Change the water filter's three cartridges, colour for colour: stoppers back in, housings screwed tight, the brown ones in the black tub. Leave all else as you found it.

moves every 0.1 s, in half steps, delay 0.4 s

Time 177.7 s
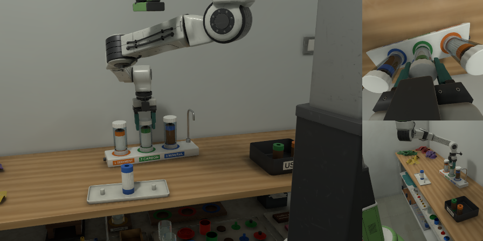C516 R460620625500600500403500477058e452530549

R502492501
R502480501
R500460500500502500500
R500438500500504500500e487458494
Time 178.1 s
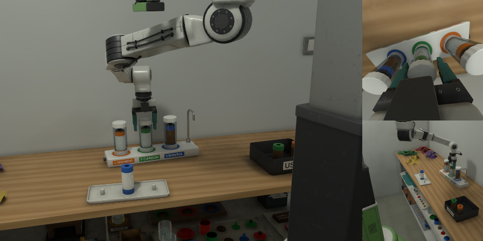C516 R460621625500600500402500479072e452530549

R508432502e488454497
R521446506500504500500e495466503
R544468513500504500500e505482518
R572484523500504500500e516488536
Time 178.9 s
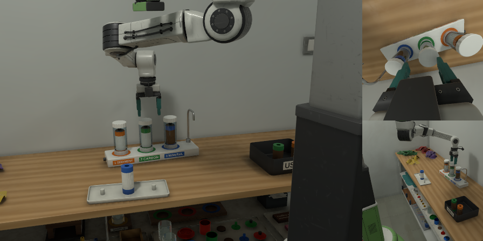C516 R467605627500600500402500483072e450520550

R529500508
R512500503
hold
hold
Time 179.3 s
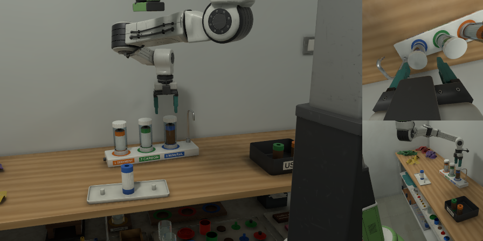C516 R482605632500600500401500485072e455520559

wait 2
R501512498500506500500
R502530499500510500500
R502554501500508500500e511528505
R500566500e514532508
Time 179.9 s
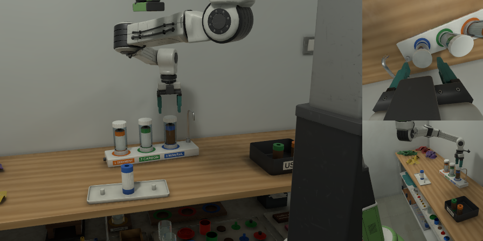C516 R486604634500600500401500486072e457521561

R500558500
R500538500
R500518500
hold
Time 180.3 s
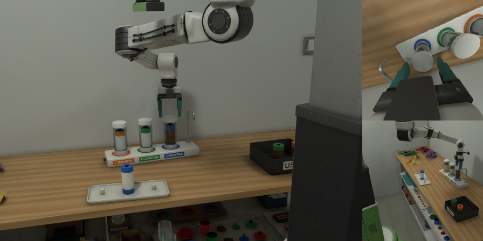C516 R486611634500600500400500490072e458524561

R500500500
hold
R500500500500500500460
R501498498500500500460
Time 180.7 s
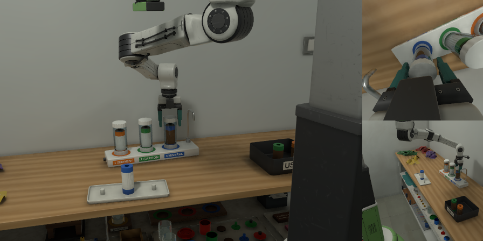C516 R486620634500600500400500491072e460529562

R501498498500500500460
R498500499500500500460
R500500500500500500460
R500500500500500500490
R500500500500496500490
R500500500500478500490
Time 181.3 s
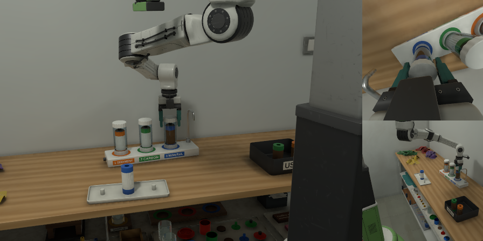C516 R486620634500600500400500491061e460529562

R500500500500454500500
R500500500500422500500e500500500
R500500500500398500500
R500500500500388500500
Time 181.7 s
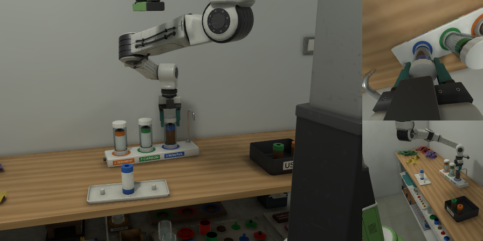C516 R486620634500600500401500488058e460529562

R500500500500386500500e500504500
R500500500500386500500
R500500500500388500500
R500500500500388500500e502504501
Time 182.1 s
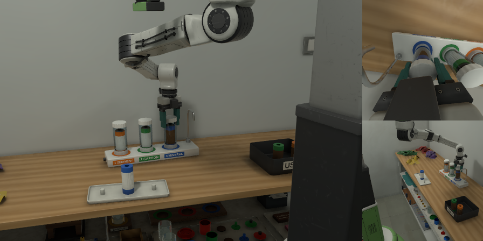C516 R486620634500600500425500434058e460530562

R500500500500388500500
R500500500500388500500
R500500500500386500500e501506498
R500500500500386500500
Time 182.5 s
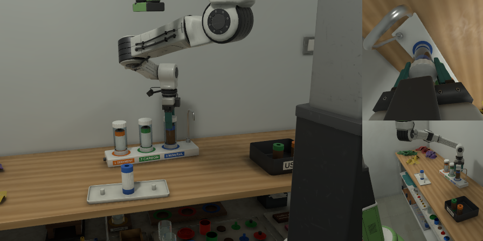C516 R486620633500600500487500401058e460531561

R500500500500388500500
R500500500500388500500e501508498
R499500502500388500500
R499500502500386500500e501506496
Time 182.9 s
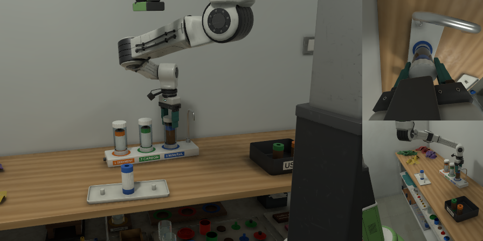C516 R486620633500600500572500431058e460532560

R499500502500386500500
R499500502500388500500e501508496
R499500502500388500500
R499500502500388500500e501510496
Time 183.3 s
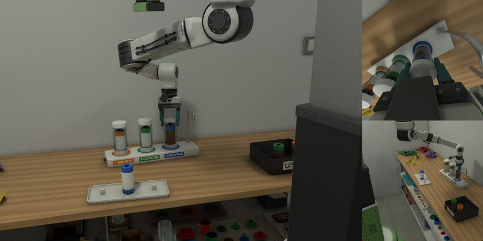C516 R486620633500600500600500506058e460534560

R499500502500386500500
R498500501500386500500e502512494
R498500499500394500500
R498500499500434500500
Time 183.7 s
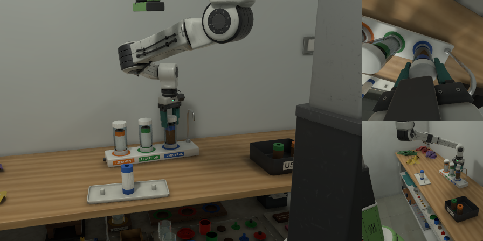C516 R486619633500600500563500578058e460536559

R499500502500476500500
hold
hold
R498500499500500500510
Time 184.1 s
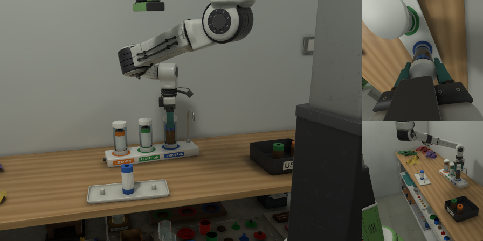C516 R486619633500600500491500600058e461539558

R498500499500500500509
hold
hold
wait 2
R502500501500508500500
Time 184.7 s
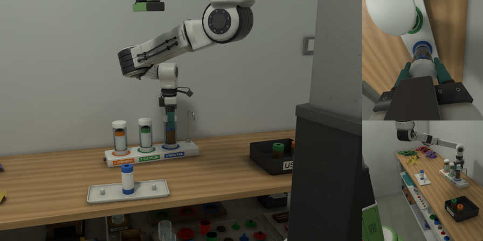C516 R486619633500600500486500599058e461539558

R502500501500546500500e499490504
R500498500500588500500
R500498500500608500500e497484503
R500498500501610498500
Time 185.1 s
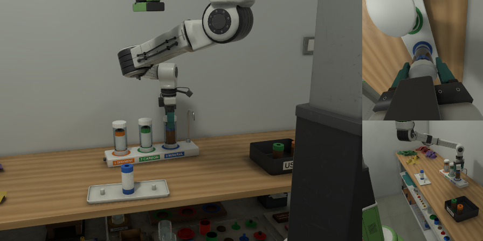C516 R486619634500600500486500599067e461539558

R500500500500612500500e498488501
R500500500500612500500
R502498501500612500500e498486506
R500498500500612500500
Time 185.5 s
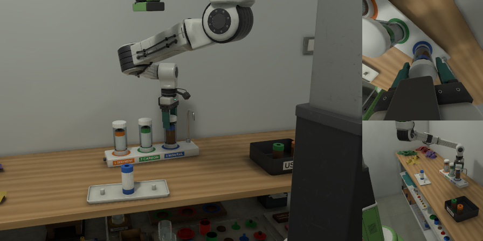C516 R486619634500600500547500588067e460537559

R500498500500612500500
R501500498500612500500e499490504
R501500498500612500500
R500500500500612500500e499492502
